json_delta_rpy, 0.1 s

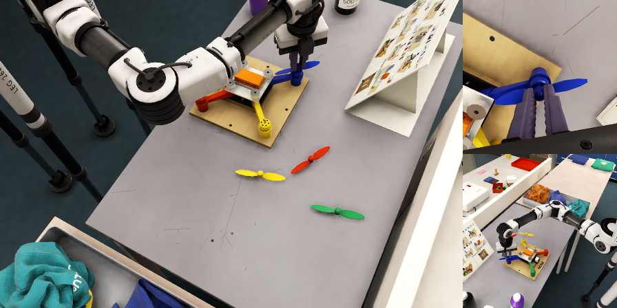R 721 222 83, 0 0 -100, 73 69 0, 12. Base. Camera 965 -440 896, -29 40 -87, 87 48 -7

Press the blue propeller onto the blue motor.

{"arm": {"position": {"x": 0.4, "y": 0.5, "z": 0.2}, "grip": 0.20}}
